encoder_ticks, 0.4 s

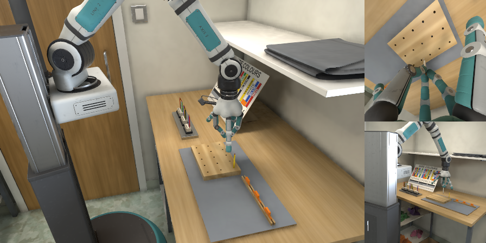R joints 30 38 106 0 36 -16, 506 -260 137, 0 0 -100, 97 -24 0, 1, tips 0 -7 146, 108 -35 134, 6 8 147, -5 6 147, -107 -35 135. Torso joints 774. Base. Camera 23 -912 630, 37 80 -48, 90 -44 -4
2392,2480,3259,2047,2452,1861,1,0,-7,146,108,-35,134,6,8,147,-5,6,147,-107,-35,135,774,0,0,2048

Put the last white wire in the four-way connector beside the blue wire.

2289,2396,3396,2043,2398,1899,0,0,1,142,99,-32,140,1,1,142,1,-1,142,-101,-33,140,774,0,0,2048
